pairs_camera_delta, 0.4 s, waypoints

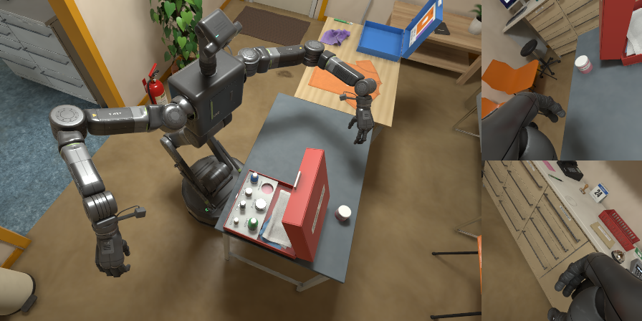R -361 314 834, -2 52 85, 11 85 -52, 24, tips 15 27 124, 21 67 125, 4 66 125, -12 67 122, -28 69 109. L 534 -124 1247, -3 52 85, -17 -84 51, 74, tips 15 -2 125, 24 -91 126, 6 -91 126, -10 -40 66, -21 -39 60. Base. Camera 1949, 3 -52 -85

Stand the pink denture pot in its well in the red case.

R: position x=+0 y=+0 z=+0 grip=+1 thumb thumb_x=+0 thumb_y=+0 thumb_z=+0 index index_x=+0 index_y=+0 index_z=+0 middle middle_x=+0 middle_y=+0 middle_z=+0 ring ring_x=-1 ring_y=+0 ring_z=+0 little little_x=+1 little_y=+0 little_z=+0 | L: position x=-1 y=+1 z=+0 grip=-1 thumb thumb_x=+0 thumb_y=+0 thumb_z=+0 index index_x=+0 index_y=+0 index_z=+0 middle middle_x=+0 middle_y=+0 middle_z=+0 ring ring_x=+0 ring_y=+0 ring_z=-1 little little_x=+0 little_y=+0 little_z=+0 | base forward=+2 left=+9 turn_left=-7.3
